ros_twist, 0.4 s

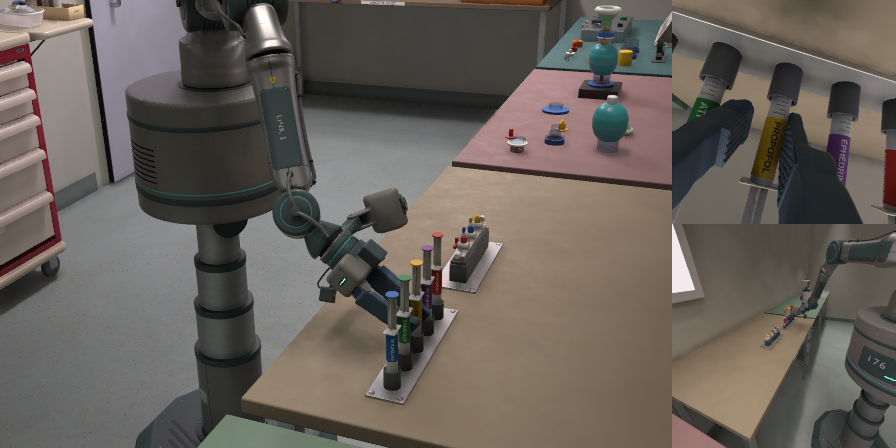R -63 -767 60, 42 -69 -59, 86 51 1, 28. Base. Camera -852 -1639 720, 54 74 -39, 80 -60 -3

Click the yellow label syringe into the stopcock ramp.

twist: {linear: {x: -0.001, y: -0.002, z: -0.002}, angular: {x: 0.00, y: 0.00, z: -0.02}}
gripper: {position: 0.009}
cmd_vel: {linear: {x: 0.000, y: 0.000}, angular: {z: 0.000}}
